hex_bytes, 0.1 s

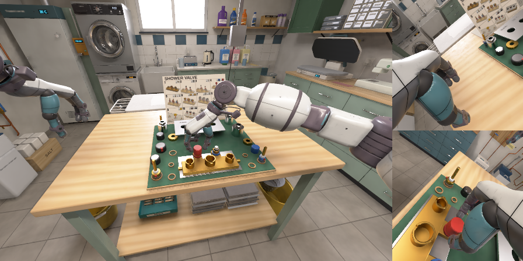R 6 402 487, 0 100 1, -98 1 -19, 26, tips 21 26 153, 22 90 154, 9 54 93. L -412 245 419, 0 100 1, 0 1 -100, 75, tips 21 -11 154, 30 -105 155, 6 -106 154. Base. Head -10 33. Camera 482, 0 54 84, 100 0 0

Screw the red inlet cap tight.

7FF80280680F809654D138008198008047DD8018008008008008008008008008005E7800800800800800800800800800800800800800800
